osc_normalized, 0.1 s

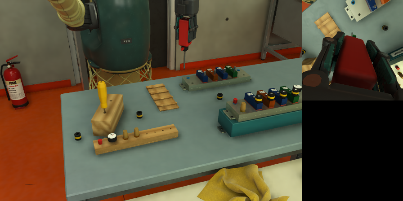R 611 155 274, 0 1 -100, 76 65 1, 42. Base. Camera 1681 -320 677, -82 25 -52, 30 95 -2

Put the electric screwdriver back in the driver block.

[0.024, -0.152, 0.003, -0.002, 0.011, -0.155, 0.43, 0.000, 0.000, 0.000]
